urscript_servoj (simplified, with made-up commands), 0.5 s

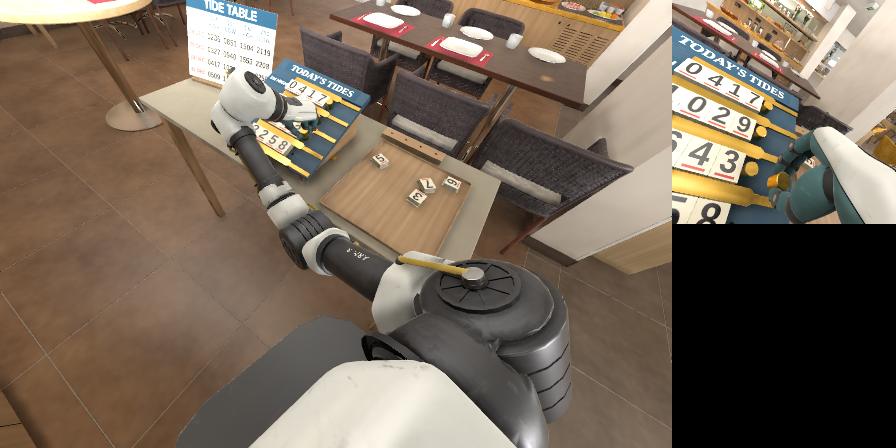R joints 54 1 72 -55 -102 71, 598 -379 129, 9 -29 -95, -1 -96 29, 14, tips 16 31 124, 23 60 125, 7 60 125, -10 43 55, -22 42 51. Torso joints 229. Base. Head -40 50. Camera 119 -52 531, 38 -41 -83, -64 -77 9
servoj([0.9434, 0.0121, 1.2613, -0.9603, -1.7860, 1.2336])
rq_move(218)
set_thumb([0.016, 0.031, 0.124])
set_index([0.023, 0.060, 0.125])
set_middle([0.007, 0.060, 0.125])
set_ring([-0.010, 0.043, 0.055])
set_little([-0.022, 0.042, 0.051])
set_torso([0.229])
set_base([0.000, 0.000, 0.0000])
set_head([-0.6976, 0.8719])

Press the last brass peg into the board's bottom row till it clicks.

servoj([0.9389, -0.0987, 1.1128, -1.0868, -1.7639, 1.4192])
rq_move(254)
set_thumb([0.017, 0.052, 0.117])
set_index([0.022, 0.052, 0.122])
set_middle([0.006, 0.049, 0.120])
set_ring([-0.010, 0.043, 0.056])
set_little([-0.021, 0.042, 0.050])
set_base([0.000, 0.000, 0.0001])
set_head([-0.6951, 0.8702])
